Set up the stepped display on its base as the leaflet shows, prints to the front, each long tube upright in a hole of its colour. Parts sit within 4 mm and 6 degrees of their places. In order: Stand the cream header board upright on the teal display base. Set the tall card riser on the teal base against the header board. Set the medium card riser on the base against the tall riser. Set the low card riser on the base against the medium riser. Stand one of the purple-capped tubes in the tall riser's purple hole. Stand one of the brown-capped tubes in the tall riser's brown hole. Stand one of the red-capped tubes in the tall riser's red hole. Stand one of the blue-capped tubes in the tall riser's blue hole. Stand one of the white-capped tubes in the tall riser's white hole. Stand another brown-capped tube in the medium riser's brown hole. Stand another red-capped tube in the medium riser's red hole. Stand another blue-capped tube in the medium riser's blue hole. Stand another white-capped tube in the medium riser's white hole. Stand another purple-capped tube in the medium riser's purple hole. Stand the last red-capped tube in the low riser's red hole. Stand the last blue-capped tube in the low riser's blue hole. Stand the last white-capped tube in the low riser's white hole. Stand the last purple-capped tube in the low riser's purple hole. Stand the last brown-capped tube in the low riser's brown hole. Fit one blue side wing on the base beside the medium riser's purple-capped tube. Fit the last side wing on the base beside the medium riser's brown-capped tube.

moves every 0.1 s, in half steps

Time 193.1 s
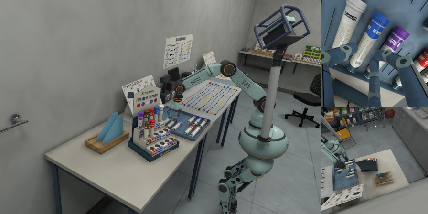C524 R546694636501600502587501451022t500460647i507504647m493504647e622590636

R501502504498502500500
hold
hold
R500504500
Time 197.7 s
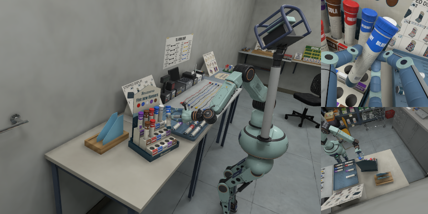C524 R530659576412524541545520587018t500470648i507507648m493507648e634586593

R424514455542462522500
R437514464533468518500
R456510477523478514500
R472506487514486510500
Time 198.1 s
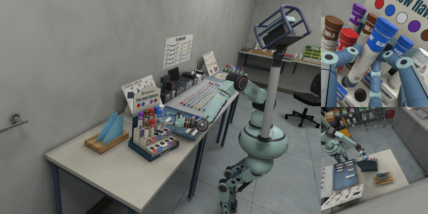C524 R516661567403502522523501597018t500470648i507507648m493507648e626599591

R486502497507492504500
hold
hold
hold
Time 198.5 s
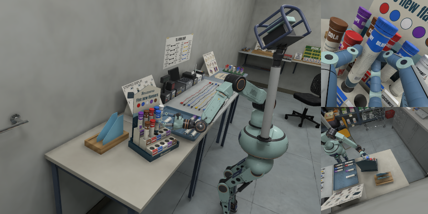C524 R515661566402500519519499598018t500470648i507507648m493507648e625601592

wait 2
R500504500498500500500
R500508500
R500514500498502500500
R502520500496502499500
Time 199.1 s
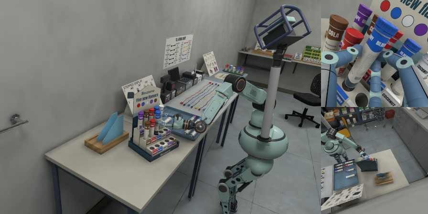C524 R515663566402500520520500598018t500470648i507507648m493507648e625602591

R502526499
R502530500
R500534500
R500532502
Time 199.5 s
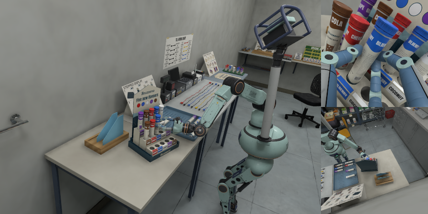C524 R515670566402501520520501598018t500470648i507507648m493507648e623606590

R500524502
R501516502
hold
R500502500
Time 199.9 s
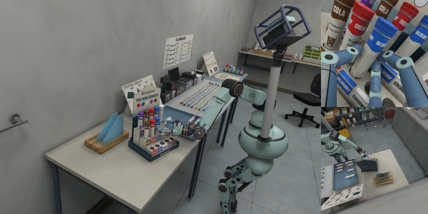C524 R515674566402501520520501598018t500470648i507507648m493507648e622608590

hold
hold
Rt500491499i500495498m501495498
Rt500484499i500492497m501492497
Rt500486498i500490496m501490496
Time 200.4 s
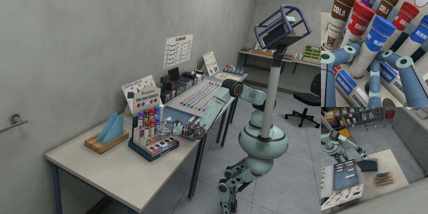C524 R515674566402501520520501598020t500462648i507504647m493504647e622609589

Rt500485497m502492496
Rt500495499i499501500m502496498
Rt500501501i499505501m501501500
Rt500506502i499505502m501507503
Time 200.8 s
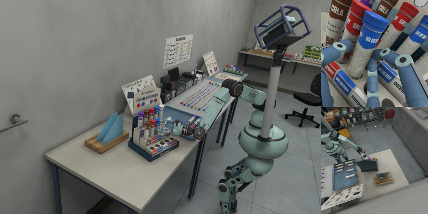C524 R515674566402501520520501598026t500451646i508500645m494500645e622608590

Ri499504501m500511504
Rt500504500
Rt500503500m500501500
Rt500503500m500496499
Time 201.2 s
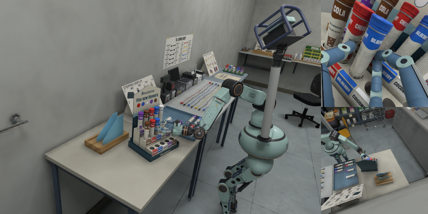C524 R515674566402501520520501598026t500457647i507504647m493509648e622609589

Rt500503499
R502500500m500497499
R508500502
R519498505502500500500
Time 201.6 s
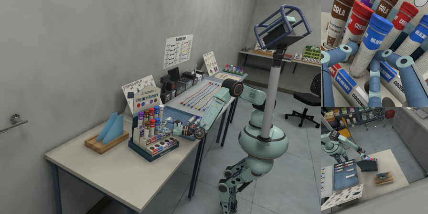C524 R516674567402501520520501598022t500460646i507504647m493505647e622608590

R539492501500502500500
R557488501495508497500
R560490515482522489500
R556494534471534485500
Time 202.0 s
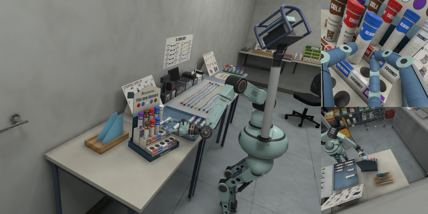C524 R527672569404506527527506596022t500460646i507504647m492505647e627601588

R551498545463542483500
R547502554458548480500
R540506557456550477500
R535508562454550479500
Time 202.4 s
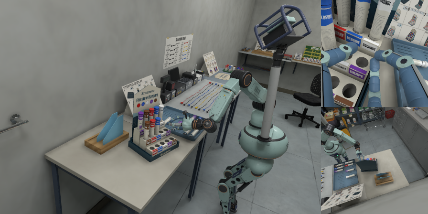C524 R537673581420531551559525577022t500460646i507504647m492505647e632592590

R525512568454548479500
R517516574454548479500
R508518578453546481500
R503522581451546480500
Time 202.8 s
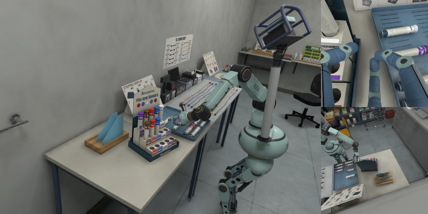C524 R542678597446561558584535541022t500460646i507504647m492505647e631586600

R496524585451544482500
R489528590450542484500
R484530593450544484500
R484530591451542482500
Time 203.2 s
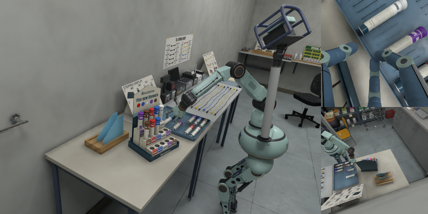C524 R540684616474586543595530498022t500460646i507504647m492505647e626586614

R484532593450542484500
R484532591452542484500
R489530582456538485500
R490524568464532489500
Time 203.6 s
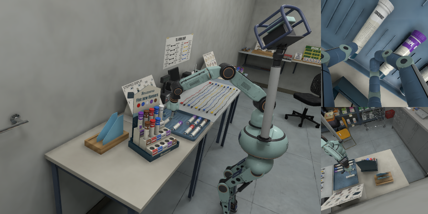C524 R537692635495599515592510462022t500460646i507504647m492505647e619595631

R492518550473522492500
R497512530482514496500
R499504512
hold
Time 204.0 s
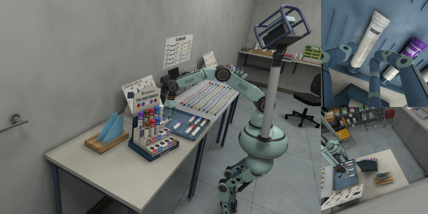C524 R536694642500600501587500450022t500460646i507504647m492505647e616600638

R500500500
hold
hold
hold
R500506500
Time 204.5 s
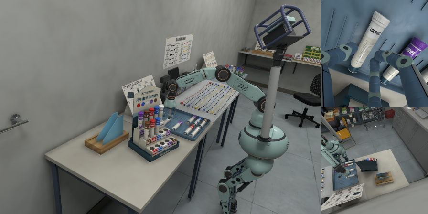C524 R536694642500600501587500450022t500460646i507504647m492504647e616600638

R500512500500500498500
R502524500
R500532500
R500536502
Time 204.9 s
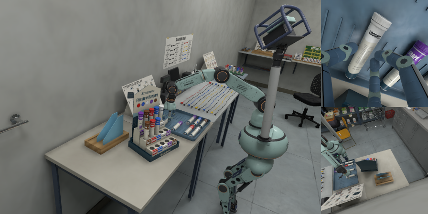C524 R536700642501600502587500450022t500460646i507504647m492504647e615603638

R499534504
R497522503
R498514501
R498508501
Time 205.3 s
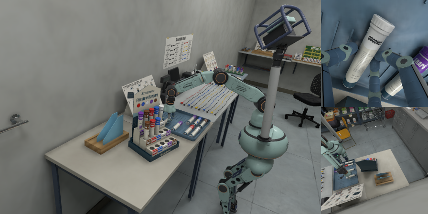C524 R535705643501600502587500450022t500460646i507504647m492505647e613606638

hold
hold
hold
Rt500515500
hold
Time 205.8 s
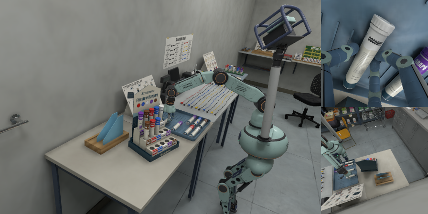C524 R535705643501600502587500450019t500465647i507505647m492505647e613607638

Rt500515500
Rt500516499i499497500m501496498
Rt500517498i499493499m502493497
Rt500520496i499489499m503489496
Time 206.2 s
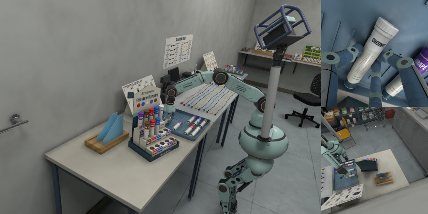C524 R535704643501600502587500450019t500470650i507508648m492508648e613606638

Rt500525491i499485497m504486494
Rt500528489i499484496m505482493
Ri498483494m507481492
hold
hold
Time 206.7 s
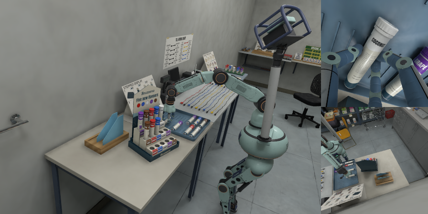C524 R535704643501600502587500450018t500470650i507507648m492507647e613606638

R500490498t500513494i501494498m502494499
R500474498500498500500t500514493i501491497m502492498
R502450492503494503500t500516492i501488495m503488496
R505432481509490504500t500522490i500485494m503485494
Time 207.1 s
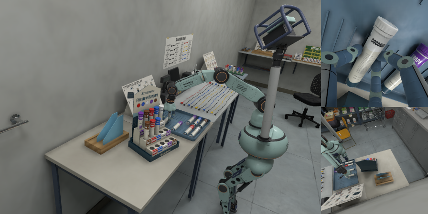C524 R535699642500600503588501452019t500469648i508507647m493508648e615603638

R510426457522480510500t500528488i498484494m504483493
R518432434536468515500i496483494m504483492
R523436421541462518500
R524438415544458521500
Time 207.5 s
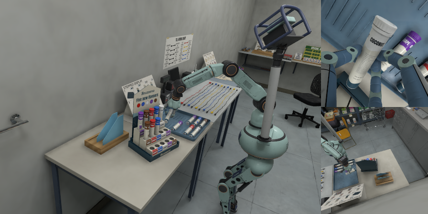C524 R539684631487596524594520474018t500469648i508506646m494507646e625587627

R523438413546456523500
R522440417546458521500
R520444418546458521500
R517448420546458521500
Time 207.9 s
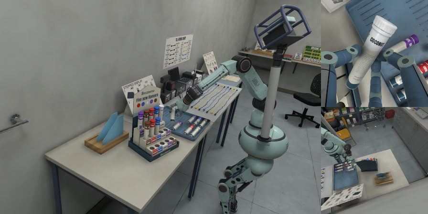C524 R543670613459579546591539515018t500469648i508506646m494507646e636575614

R510454424546458521500
R499462428546458521500
R487474433547458519500
R477482435549458520500
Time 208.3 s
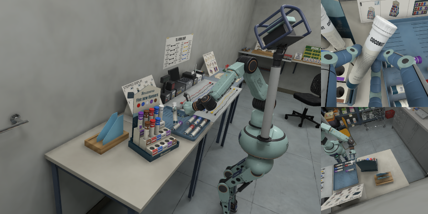C524 R543661597432552551572540556018t500469648i508506646m494507646e641575604

R465490440548460522500
R458498445546460521500
R449508447549458520500
R442514451547458519500
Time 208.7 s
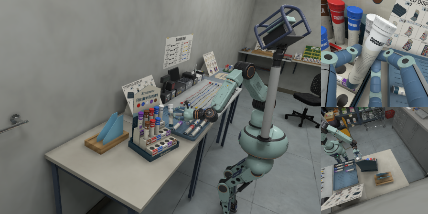C524 R534659583411522541545523586018t500469648i508506646m494507646e635583597

R444514458543462519500
R452512468535470517500
R468510480526478512500
R480506489515486506500
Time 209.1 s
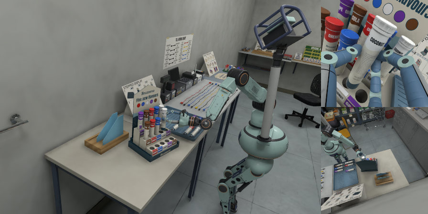C524 R524661574403502522522502597018t500469648i508506646m494507646e628593595

R490502498507494504500
hold
R500500502500498500500
hold
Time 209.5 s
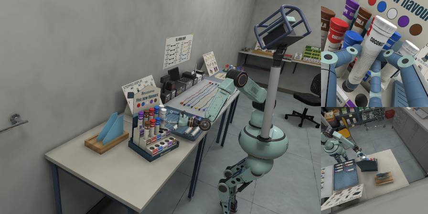C524 R523661574402500519519500598018t500469648i508506646m494507646e627594595

R500498502500500500500
hold
R500502500
R500506502498500501500
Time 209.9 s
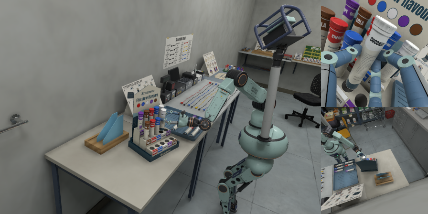C524 R522662574402500519519500598018t500469648i508506646m494507646e627594595

R498510501496500501500
R497514503494500501500
R498518501494502501500
R500524502496502501500
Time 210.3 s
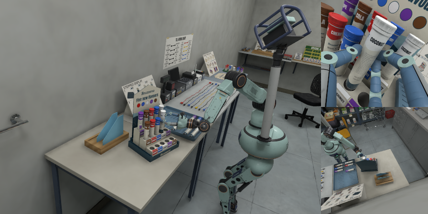C524 R522665574402500520520504598018t500469648i508506646m494507646e626596595

R500528500
R500528500
R500528502
R501526502
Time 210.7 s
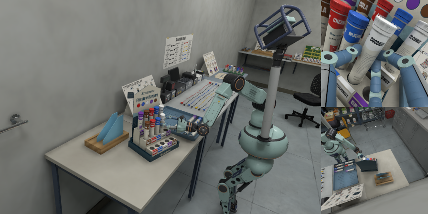C524 R522671575402500520520505598018t500469648i508506646m494507646e624601594

R501520502
R500512500
R500506500
hold
